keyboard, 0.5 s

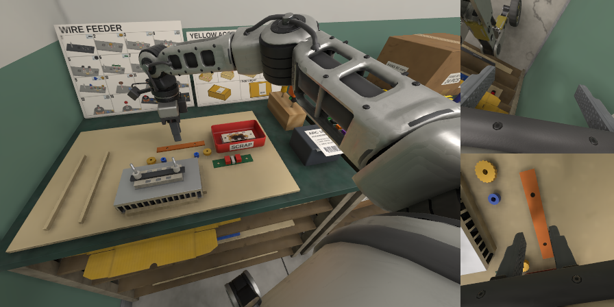R -167 337 431, 0 100 0, -22 0 97, 33. L -313 163 -289, 0 100 0, -86 0 -51, 110. Base. Head -30 45. Camera 409, 0 70 71, 100 0 0

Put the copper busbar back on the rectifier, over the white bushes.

R> f19 w3
